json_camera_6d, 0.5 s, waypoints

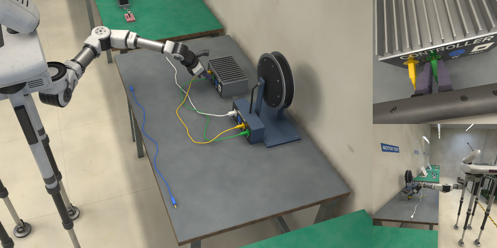R 108 -232 1947, 62 42 67, 31 65 -69, 11. Base. Camera 1222, -1 -73 -69
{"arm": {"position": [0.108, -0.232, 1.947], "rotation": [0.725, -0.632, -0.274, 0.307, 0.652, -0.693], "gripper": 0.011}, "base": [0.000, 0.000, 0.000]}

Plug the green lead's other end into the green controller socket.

{"arm": {"position": [0.123, -0.236, 1.950], "rotation": [0.716, -0.638, -0.283, 0.307, 0.652, -0.693], "gripper": 0.000}, "base": [0.000, 0.000, 0.000]}
